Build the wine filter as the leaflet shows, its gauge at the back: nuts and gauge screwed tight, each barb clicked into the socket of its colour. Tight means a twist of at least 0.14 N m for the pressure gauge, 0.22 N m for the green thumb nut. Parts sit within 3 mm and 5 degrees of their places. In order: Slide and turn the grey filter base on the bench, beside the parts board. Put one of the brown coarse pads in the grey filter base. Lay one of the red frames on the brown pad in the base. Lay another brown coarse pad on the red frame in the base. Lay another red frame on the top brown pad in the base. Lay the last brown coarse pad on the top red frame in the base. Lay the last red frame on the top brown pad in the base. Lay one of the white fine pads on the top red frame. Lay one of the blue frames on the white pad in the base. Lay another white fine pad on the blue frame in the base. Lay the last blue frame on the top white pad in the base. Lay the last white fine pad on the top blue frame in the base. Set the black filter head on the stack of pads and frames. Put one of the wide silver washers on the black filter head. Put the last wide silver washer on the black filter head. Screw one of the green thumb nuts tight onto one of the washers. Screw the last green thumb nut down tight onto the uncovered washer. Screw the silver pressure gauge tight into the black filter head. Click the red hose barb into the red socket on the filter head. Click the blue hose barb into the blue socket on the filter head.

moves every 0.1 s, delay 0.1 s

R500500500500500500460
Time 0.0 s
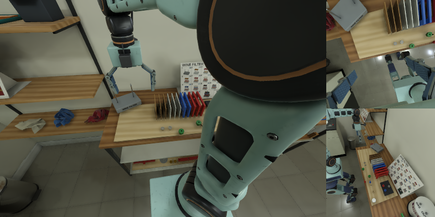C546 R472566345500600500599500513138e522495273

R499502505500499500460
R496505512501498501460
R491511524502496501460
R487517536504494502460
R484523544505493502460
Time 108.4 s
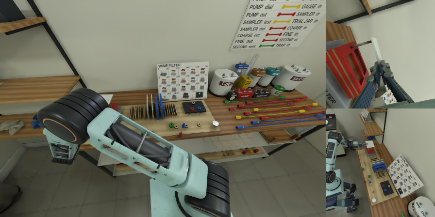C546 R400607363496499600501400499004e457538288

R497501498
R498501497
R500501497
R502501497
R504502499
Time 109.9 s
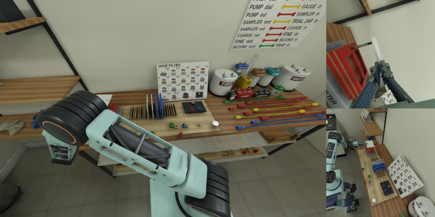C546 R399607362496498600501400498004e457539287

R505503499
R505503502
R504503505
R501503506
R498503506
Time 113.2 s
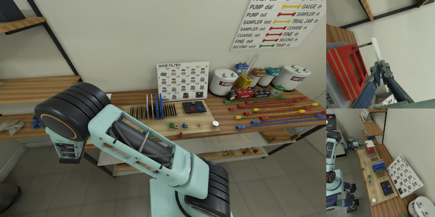C546 R400607362486499599500400499004e459536288

R500515500
R500512500
R500507500
hold
hold
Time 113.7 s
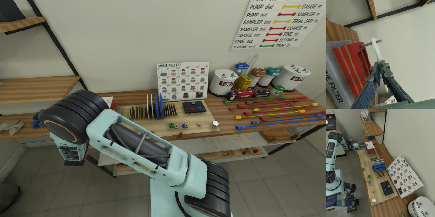C546 R400613362486499599500400499004e457539288

R500507500
R500514500
R500516500e495512506
R500514500500499500514e496510505
R500509501500500500510
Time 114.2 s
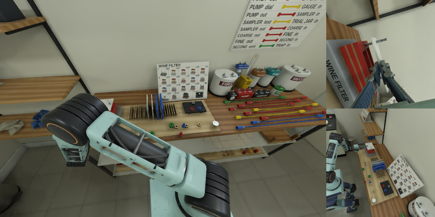C546 R400619362486499599500400499004e455544290

R500503500500500500500
R500500500
hold
hold
R501501496
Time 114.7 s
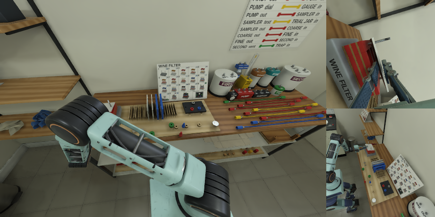C546 R400620362486499599500400499015e454545290

R501501491
R502501481
R505499475499501501504
R512495476497503503500
R521492484494507505500
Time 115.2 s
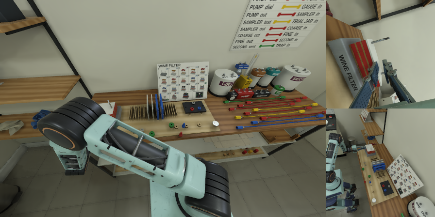C546 R403619352487502599502400502020e455542286

R532487499488511509500
R542483513484515513500
R549483521481518515500
R551486523480519516500
R552490525479520516500
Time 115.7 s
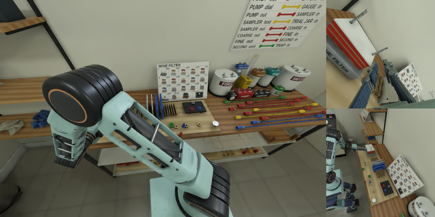C546 R426612358510531595529408527020e473521292

R553493525478520516500
R553494525478520516500
R552494524479520517500
R551495524479520517500
R552495524479520516500
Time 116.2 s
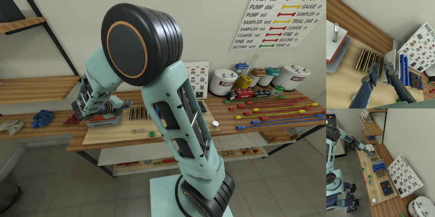C546 R454609372525570567567437541020e500506296

R552497524479519516500
R552499524478519517500
R552500525478520517500e536501520
R551501524479519516500e534507527
R548503522480518515500
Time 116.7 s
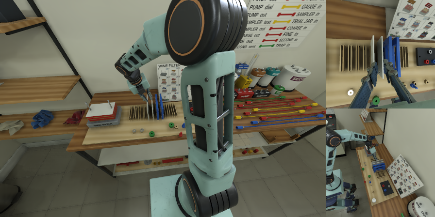C546 R483609385516596524593477528020e520505304

R544504520482517514500
R533504515486512511500
R521503510491508507500
R509501504496504503500
hold
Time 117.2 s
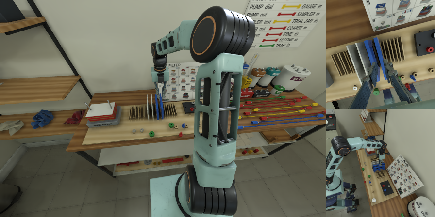C546 R498610392501600500599499511020e530511316

R500500500
hold
R500501500
R500504500
R500508500
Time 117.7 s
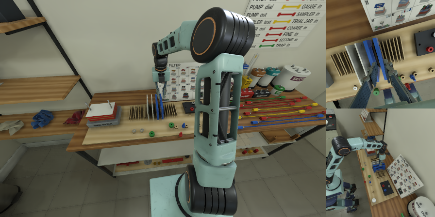C546 R498611392501600500599499511020e530511316

R500515500
R500521500
R501524500
R501522500
R500516500
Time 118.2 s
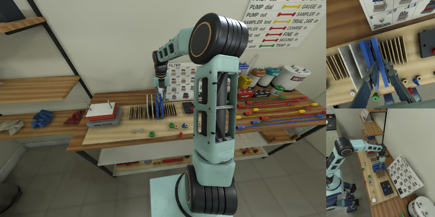C546 R499621392501600500599499511020e530513319

R500511500
R500506500
hold
hold
R501500500500500500480
hold
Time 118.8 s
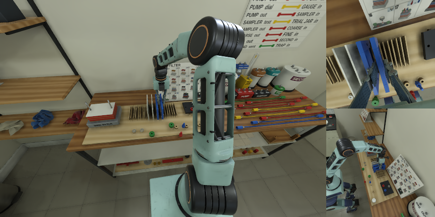C546 R499624392501600500599499511020e530514320

R500500500
hold
hold
hold
hold
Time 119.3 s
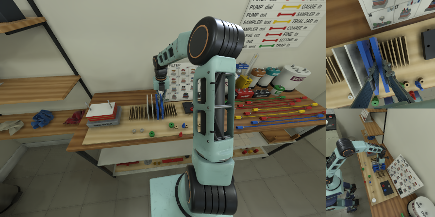C546 R499624392501600500599499511010e530514320

hold
R500491500
R500481500
R499467500
R498456499501499499500
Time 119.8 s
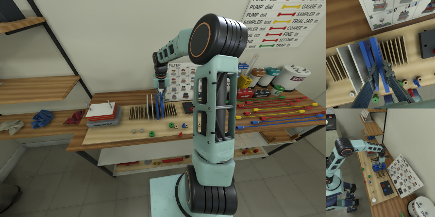C546 R498616392501600500599499511010e530512317

R494448498503498498500
R488446496504496496500
R479452493508492493500
R470462491512489490500
R460476487516486487500
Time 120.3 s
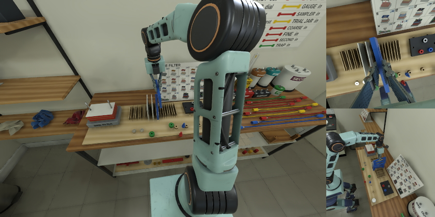C546 R489590389510598514597487522010e524504304

R453489486518483485500
R449498485520481484500
R447502484521481484500e478498486
R447505483522481484500e475502493
R447507484521480484500
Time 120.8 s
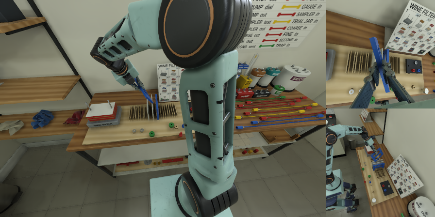C546 R462588381526579555576448539010e512502295

R446509484521480484500
R446509484521481484500
R446508485522480484500
R446508484522480484500
R446508484522480483500
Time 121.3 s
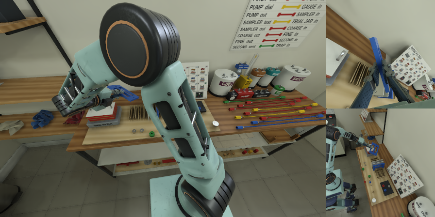C546 R432593372517541589540414532010e489511296

R447509484521481483500
R446510484521481484500
R448511485520481485500
R458514487517484487500e468532498
R470516490513488490500
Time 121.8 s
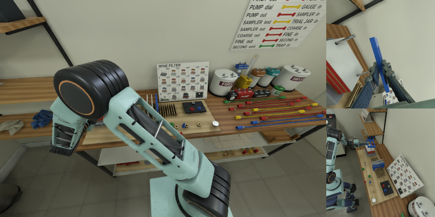C546 R405599363491504600506400504010e467528294

R483514496507493494500
R493509499503497498500
R499505501
hold
hold
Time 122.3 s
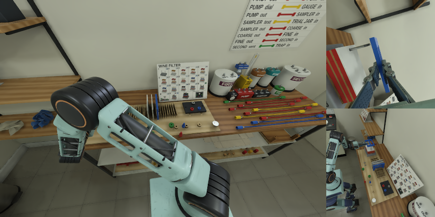C546 R400604362485497599501400497010e462534293

hold
R501502500
R501505500499500500500
R501509500
R501511500
R500512500
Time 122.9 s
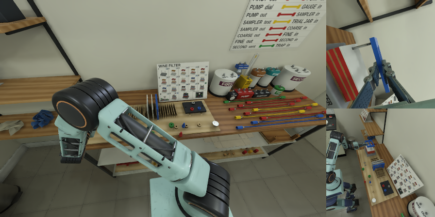C546 R400607362485498599501400499010e461536294

R500513500
R500513500
R500509500
R500506500
hold
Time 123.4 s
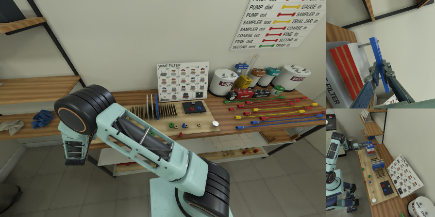C546 R400611362485496599501400497010e458540295

hold
hold
R500501501
R499499501
R499499501
R499498500
